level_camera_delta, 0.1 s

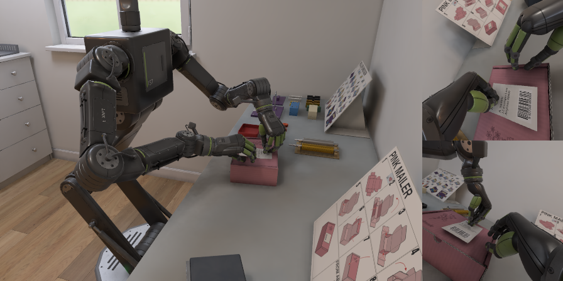R 114 493 929, 59 76 28, 80 -61 -2, 13, tips 15 33 125, 21 61 125, 4 61 125, -12 61 122, -28 64 110. L 193 506 1005, -5 100 7, -49 -9 87, 0, tips 13 -43 124, 21 -48 124, 4 -51 124, -13 -51 121, -27 -53 109. Base. Camera 590, 0 42 91, 100 1 0

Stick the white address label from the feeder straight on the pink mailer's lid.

R501514499500499499501t500500500i500500499m500500500r500500500l500500500 L500513504501500501500t504486494i500504499m500502499l500500500 B500500500
